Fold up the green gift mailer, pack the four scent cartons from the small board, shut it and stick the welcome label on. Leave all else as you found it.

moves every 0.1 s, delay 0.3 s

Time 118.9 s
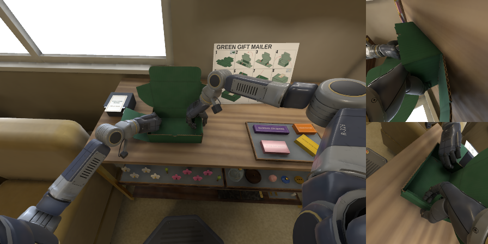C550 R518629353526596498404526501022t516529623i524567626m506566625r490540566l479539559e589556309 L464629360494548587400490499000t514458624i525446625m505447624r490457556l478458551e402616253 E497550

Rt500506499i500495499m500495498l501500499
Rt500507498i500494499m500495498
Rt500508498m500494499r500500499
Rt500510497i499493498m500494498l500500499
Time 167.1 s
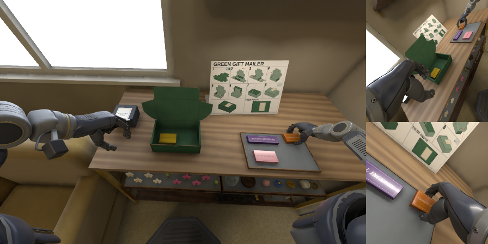C550 R641654351500600501500499600049t515519625i524583625m507584625r490540566l478539559e624578254 L451594309519598503441513420036t516479625i524428626m506428625r490460566l479461559e377585239 E497550

Ri499489499r500500497
Rr500500497l500500498
R500497499r500500497l500500498
R500484499
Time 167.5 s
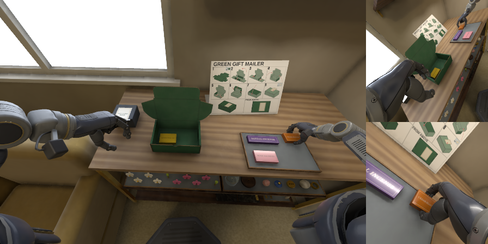C550 R641654351500600501500499600046t516522624i523582625m506584625r490540562l479539556e624578254 L451594309519598503441513420036t516479625i524428626m506428625r490460566l479461559e377585239 E497550

R497470499i500490499r500501498l500501498
R485468499e506475496
R471476499e505473497
R457484500t500515497m500493499r500501498l500501499
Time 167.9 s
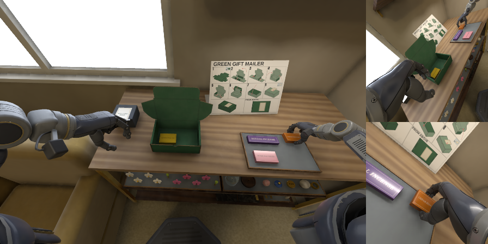C550 R641652351500600500500500600045t516521624i523581625m506581625r490540559l479540554e624576254 L451594309519598502441513420036t516479625i524428626m506428625r490460566l479461559e377585238 E497550

R447488500
R443490499499500501500e499470510
R443491499t501515497m500493499r499502499l500501499
R443491498
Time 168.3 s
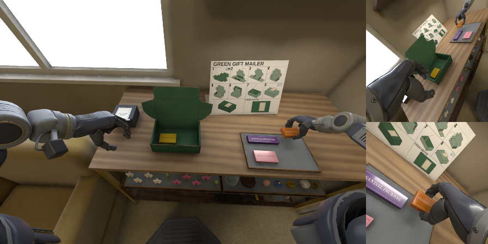C550 R629641351501600500500500600045t515521624i524581625m506581625r490541557l479541552e626565252 L451594309519598503441513420036t516479625i524428626m506428625r490460566l479461559e377585239 E497550

R443491497
R444492497
R444492497500501500500e495503521
R443493497e495507523
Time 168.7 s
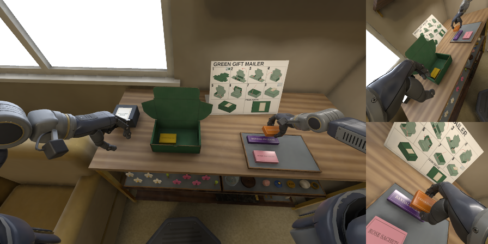C550 R605637351500600499500501600045t514521624i524581625m506581625r490543556l478542551e626553257 L451594309519598502441513420036t516479625i524428626m506428625r490460566l479461559e377585239 E497550

R443493497501501501500e492511527
R443494497e490514530
R444495497e487513535
R444495497501501500500t502515497e482511539
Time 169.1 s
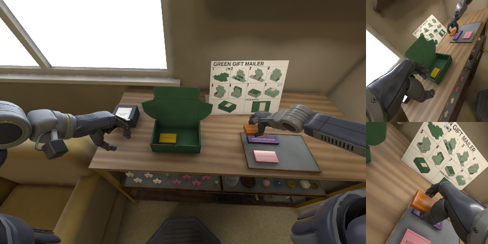C550 R580634350501600499501501600045t514521624i524581625m506581625r490543556l478542551e624554265 L451594309519598502441513420036t516479625i524428626m506428625r490460566l479461559e377585239 E497550

R444497497e478513541
R443498498e471513544
R443498499e466512544
R445500500e461511542
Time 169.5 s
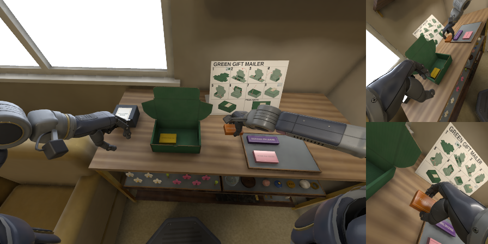C550 R555632349500600501502499600045t514521624i524581625m506581625r490543556l478542551e619559279 L451594309519598503441513420036t516479625i524428626m506428625r490460566l479461559e377585239 E497550

R447501502500501500500e458510539
R450502502e456510534
R453503503e456507529
R456502503500500500500
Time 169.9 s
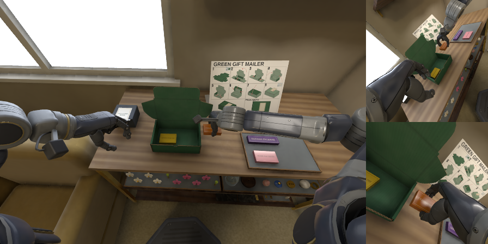C550 R531632348500600501502499600045t515521624i524581625m506581625r490543556l478542551e604565297 L451595309519598502441513420036t516479625i524428626m506428625r490460566l479461559e377586238 E497550

R462502503
R478501501
R493500500
hold
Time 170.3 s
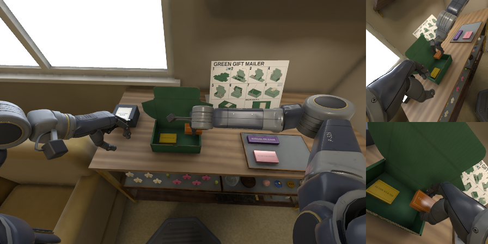C550 R510633350500600500503500600045t515521624i524581625m506581625r490543556l478542551e586568310 L451594309519598503441513420036t516479625i524428626m506428625r490460566l479461559e377585238 E497550

hold
hold
R501499499500501500500
R501507499
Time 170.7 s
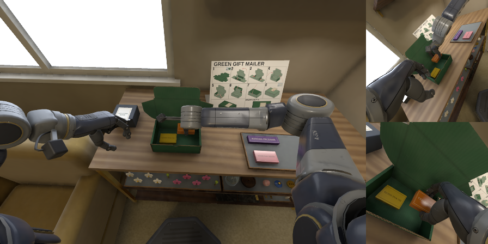C550 R504633351500600501503499600045t515521624i524581625m506581625r490543556l478542551e580569313 L451594309519598503441513420036t516479625i524428626m506428625r490460566l479461559e378585238 E497550

R501520499e496508500
R501529499
R501532500
R501531500
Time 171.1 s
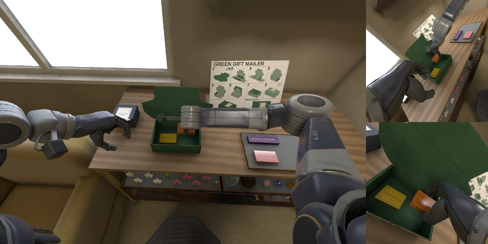C550 R504634351500600500504499600045t515521624i524581625m506581625r490543556l478542551e580570313 L451594309519598503441514420036t516479625i524428626m506428625r490460566l479461559e378585238 E497550

R501526500e495513498
R500521500e496509499
R500517499t503515497i499491499e496508499
R501511499
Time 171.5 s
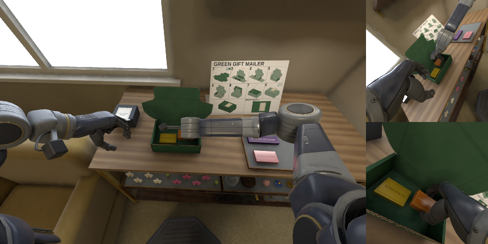C550 R504648351500600500504500600045t515521624i524581625m506581625r490543556l478542551e579577312 L451594309519598503441513420036t516479625i524428626m506428625r490460566l479461559e377585238 E497550

R501504499
hold
hold
Rt500508499i500495500m500497500
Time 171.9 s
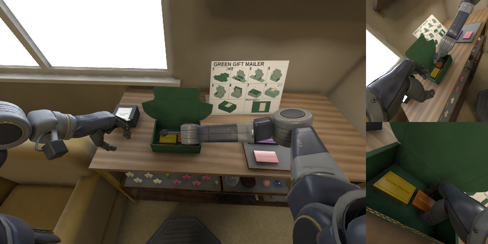C550 R504656351500600500504500600045t516521624i524581625m506581625r490543556l478542551e577580311 L451594309519598503441513420036t516479625i524428626m506428625r490460566l479461559e378586238 E497550

Rt499500500i500499500m500499500
Rt500499500i500502500m500502500
Rt500498500i500503500m500503500
Rt500497500i500504500m500504500
Rt500488500i500507500m500507500r500499502l500499501
Rt499485500i500509500m500509500r501497503l501498505
Ri500504500m500505500r500498506l500499503
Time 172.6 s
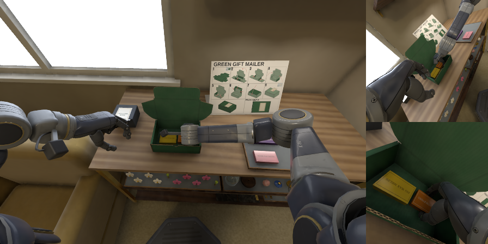C550 R504656351500600501504499600050t516518624i524584625m506583625r490543556l478542551e577581311 L451595309519598503441513420036t516479625i524428626m506428625r490460566l479461559e378586238 E497550

Ri500501500r500499504l501498505
Rl501499504
Rr500500502
Rr500500502l500500502
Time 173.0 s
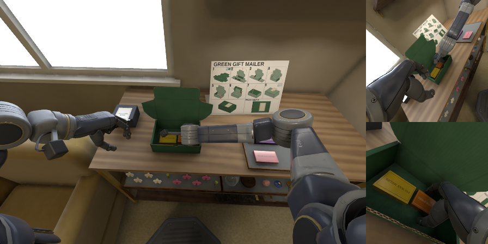C550 R504656351500600500504500600072t515504624i524591625m506591625r490540560l478541555e577581311 L451595309519598503441513420036t516479625i524428626m506428625r490460566l479461559e378586238 E497550

R501489499r500500502l500500502
R500469497r500500502
R501455496r500500502e507476504
R502451495r500500502e507473504
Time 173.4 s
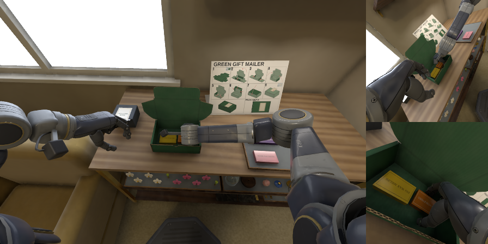C550 R504656351500600500504500600073t515503624i524591625m506591625r490540563l479539559e577581311 L451595309519598503441513420036t516479625i524428626m506428625r490460566l479461559e378586238 E497550

R511459493e513477499
R526473491499500500500
R542486489
R553495486499501500500e548494471
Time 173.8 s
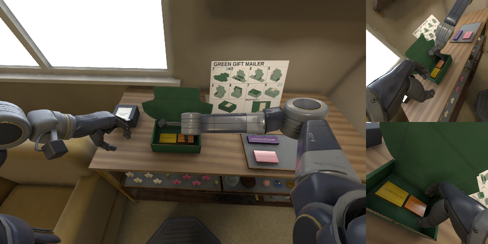C550 R505637349500600501504499600073t515503624i524591625m506591625r490540566l479539560e580572312 L451594309519598503441514420036t516479625i524428626m506428625r490460566l479461559e378585238 E497550

R558500485e550491464
R558502485e548490458
R558503485499501500500e545492452
R558503485e540490448
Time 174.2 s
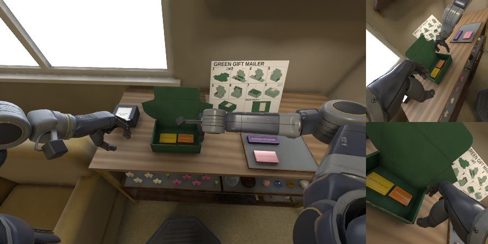C550 R524632344500600500505500600073t515503624i524591625m506591625r490540566l479539560e596567304 L451594309519598502441514420036t516479625i524428626m506428625r490460566l479461559e377586238 E497550

R557504485e534486446
R557505485e528485444
R557506485500501500500e522486443
R557507485e516486444
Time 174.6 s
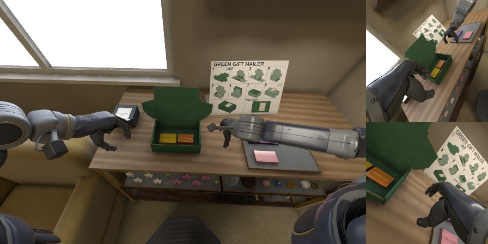C550 R546633339500600499506501600073t515503624i524591625m506591625r490540566l479539560e616563284 L451594309519598503441514420036t516479625i524428626m506428625r490460566l479461559e377586238 E497550

R556508485501501500500e509484450
R554508486e504481458
R550507487
R546508488
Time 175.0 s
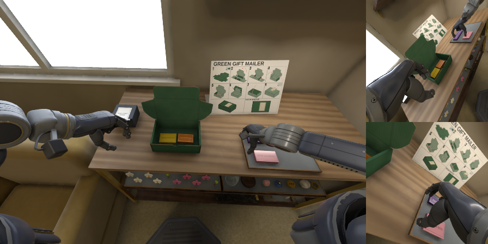C550 R574636333500600499507501600073t515503624i524591625m506591625r490540566l479539560e626556259 L451594309519598503441513420036t516479625i524428626m506428625r490460566l479461559e377585239 E497550

R534505491
R515502496
R503500499500501499500
hold
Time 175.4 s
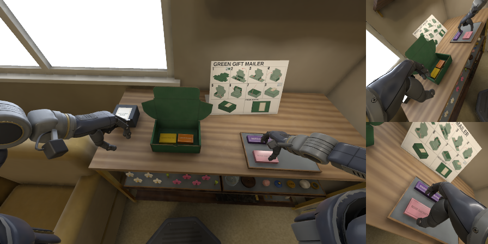C550 R595640327500600500507500600073t515503624i524591625m506591625r490540566l479539560e627549244 L451594309519598503441513420036t516479625i524428626m506428625r490460566l479461559e377585239 E497550

hold
hold
R499515498501499501500
R499530497501498501500
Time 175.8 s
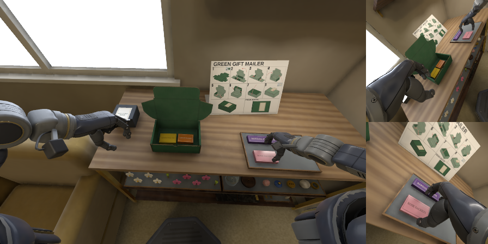C550 R597640327501600500508500600073t515503624i524591625m506591625r490540566l479539560e626547242 L451594309519598502441513420036t516479625i524428626m506428625r490460566l479461559e377585239 E497550

R499532497e502531500
R500525498e500524501
R499514499e500514501
Re500505500
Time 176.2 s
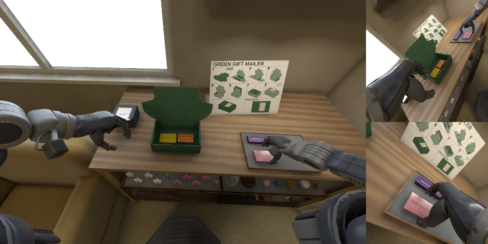C550 R597649327499600501506499600073t515503624i524591625m506591625r490540566l479539560e627554241 L451594309519598503441513420036t516479625i524428626m506428625r490460566l479461559e377585239 E497550

hold
R500499499
hold
hold
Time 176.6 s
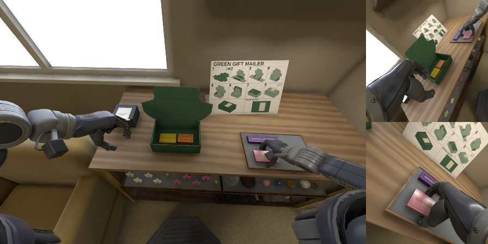C550 R596654326500600501506499600073t515503624i524591625m506591625r490540566l479539560e627561241 L451594309519598503441513420036t516479625i524428626m506428625r490460566l479461559e377585239 E497550

hold
R501500499
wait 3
Rt500505500i500495500m500495500
hold
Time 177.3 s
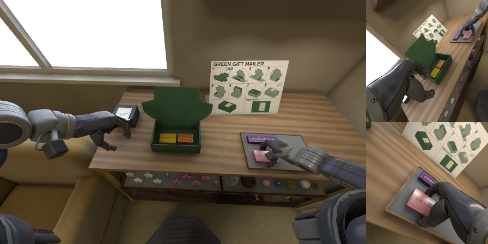C550 R597654326500600501506499600073t515503624i524591625m506591625r490540566l479539560e627561241 L451594309519598503441513420036t516479625i524428626m506428625r490460566l479461559e377585239 E497550

Rt500505500i500495500m500495500
Rt500505500i500495500m500495500
Ri500495500m500495500
Rt500504500i500495500m500495500
Rt499504500i500495500m500495500
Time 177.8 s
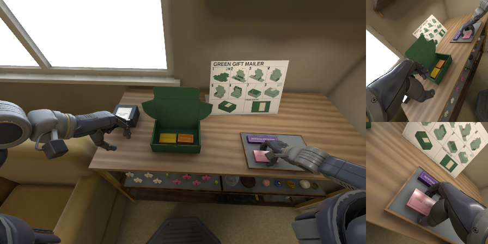C550 R597654326500600501506499600062t515508624i524585625m506586625r490540566l479539560e627561241 L451594309519598503441513420036t516479625i524428626m506428625r490460566l479461559e377585239 E497550

Rt499504500i500495500m500495500
Rt500502500i500499500m500499500
Rt501509499i500497499m500497499r500500498l500500498
Rt502516498i499494499m500494499r500500497
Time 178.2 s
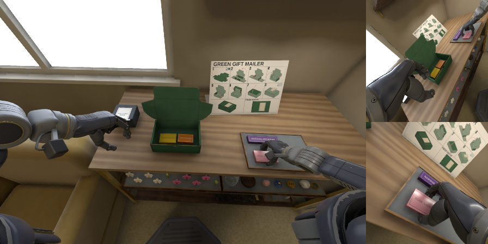C550 R597654326500600501506499600054t515511624i524580626m506580625r490540566l479539560e627561241 L451594309519598503441513420036t516479625i524428626m506428625r490460566l479461559e377585239 E497550

Rt502518497i499492499m500493498r500500497l501500497
Rt501518497i499490499m500491498r500500497
Rt501518498m500490498r500500497l501501498
Rr500500497l501500498
Rr500500497l500500498
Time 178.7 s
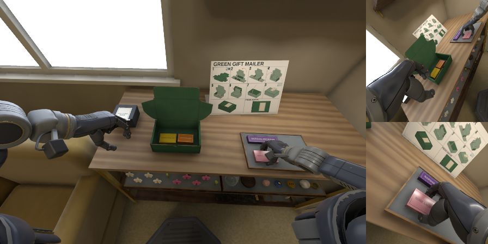C550 R597654326500600501506499600051t516514624i524580625m506580625r490540563l479539557e627561241 L451594309519598503441513420036t516479625i524428626m506428625r490460566l479461559e377585239 E497550

R499491499
R499477499r500501497l500500498
R493469501
R483472503l500501498
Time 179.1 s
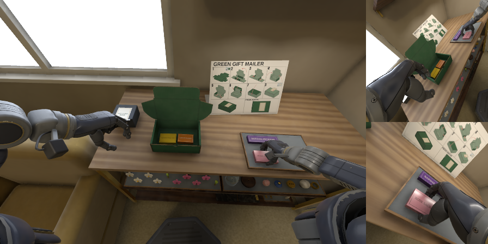C550 R597654326500600501506499600050t516513624i524579625m507579625r490540560l479540554e627561241 L451594309519598503441513420036t516479625i524428626m506428625r490460566l479461559e377585239 E497550

R470479506
R457485510r499501499l500501499
R449488512e499517535
R447489511500500501500
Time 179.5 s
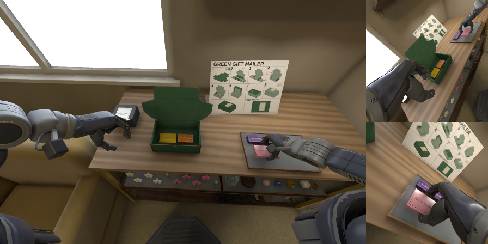C550 R592642328500600501506499600050t516513624i524579625m507579625r490541557l479540552e627552242 L451594309519598503441513420036t516479625i524428626m506428625r490460566l479461559e377585239 E497550

R448489511r500502499l500501499
R448490510e488516549
R448490510e483513553
R447491510e477512555
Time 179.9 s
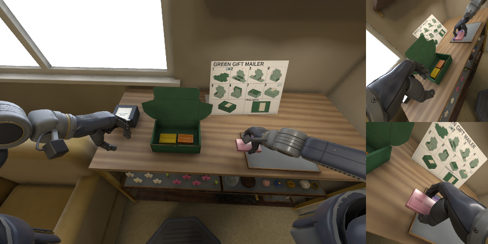C550 R570637332499600501506500600050t516513624i524579625m507579625r490542556l478541552e626559255 L451595309519598502441513420036t516479625i524428626m506428625r490460566l479461559e377586239 E497550

R447493511e472513554
R447494511e467511552
R448495510500499501500e462510547
R448496510e460507543
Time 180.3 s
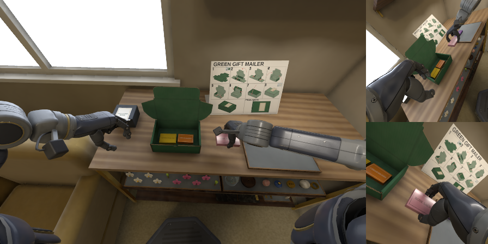C550 R547633337499600501506499600050t516513624i524579625m507579625r490543556l478542551e619565277 L451594309519598503441513420036t516479625i524428626m506428625r490460566l479461559e377585239 E497550

R447497511500499500500e454506541
R447498512e450505537
R450500511e452504530
R453501511501499500500
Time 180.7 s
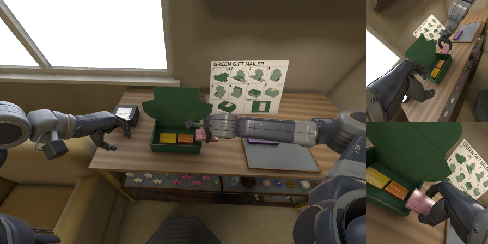C550 R524632342498600500505500600050t516513624i524579625m507579625r490543556l478542551e603569298 L451594309519598503441513420036t516479625i524428626m506428625r490460566l479461559e377585239 E497550

R457502510
R461502510501499499500
R471501507e468499510
R486500503
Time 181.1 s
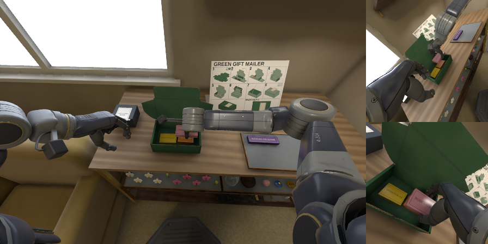C550 R502632347499600500504500600050t516513624i524579625m507579625r490543556l478542551e582571311 L451594309519598503441513420036t516479625i524428626m506428625r490460566l479461559e378585238 E497550

hold
hold
hold
hold
